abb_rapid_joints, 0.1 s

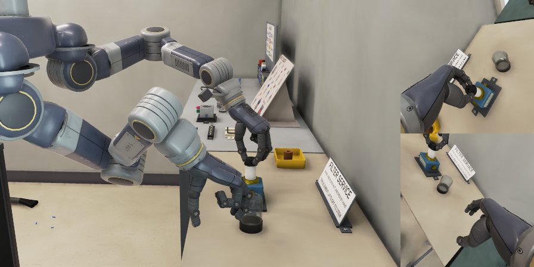R joints -44 57 70 121 -26 -113 -66, 442 -199 123, 1 1 -100, 93 38 1, 66, tips 15 6 124, 24 87 125, 6 88 125, -10 40 66, -22 39 60. L joints 43 99 -100 94 84 -45 24, 547 113 122, 0 0 -100, -84 55 0, 16, tips 15 -31 124, 24 -63 125, 6 -61 124, -10 -43 56, -22 -42 51. Torso joints 576. Base. Camera 401 -905 491, 2 96 -28, 100 -2 -1
T_ROB_R: MoveAbsJ [-44.0,56.5,69.8,120.6,-26.0,-112.6,-66.3], vmax, fine, tool0;
T_ROB_R: g_MoveTo 66.4;
T_ROB_R: Set_thumb [14.7,5.9,124.2];
T_ROB_R: Set_index [24.0,87.1,125.5];
T_ROB_R: Set_middle [6.0,87.5,125.3];
T_ROB_R: Set_ring [-9.8,40.3,66.1];
T_ROB_R: Set_little [-21.6,39.2,59.6];
T_ROB_L: MoveAbsJ [42.7,99.1,-99.7,94.4,84.0,-44.9,24.1], vmax, fine, tool0;
T_ROB_L: g_MoveTo 16.1;
T_ROB_L: Set_thumb [15.4,-31.1,123.9];
T_ROB_L: Set_index [23.8,-63.2,125.0];
T_ROB_L: Set_middle [6.2,-61.3,124.4];
T_ROB_L: Set_ring [-10.1,-42.6,56.0];
T_ROB_L: Set_little [-21.8,-41.9,50.9];
Set_torso [575.6];
Set_base [0.0,0.0,0.0];

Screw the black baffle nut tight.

T_ROB_R: MoveAbsJ [-44.0,56.6,69.7,120.7,-26.0,-112.7,-66.3], vmax, fine, tool0;
T_ROB_R: g_MoveTo 66.5;
T_ROB_R: Set_thumb [14.8,6.0,124.2];
T_ROB_R: Set_index [24.0,87.3,125.5];
T_ROB_R: Set_middle [6.0,87.7,125.3];
T_ROB_R: Set_ring [-9.9,40.2,65.6];
T_ROB_R: Set_little [-21.2,38.6,58.8];
T_ROB_L: MoveAbsJ [43.8,92.4,-93.6,88.2,97.9,-49.8,-9.2], vmax, fine, tool0;
T_ROB_L: g_MoveTo 0.9;
T_ROB_L: Set_thumb [17.3,-45.5,119.7];
T_ROB_L: Set_index [22.5,-54.6,122.5];
T_ROB_L: Set_middle [6.2,-56.5,122.6];
T_ROB_L: Set_ring [-10.4,-42.7,55.9];
T_ROB_L: Set_little [-21.4,-41.8,51.0];
Set_base [-0.1,0.0,0.0];
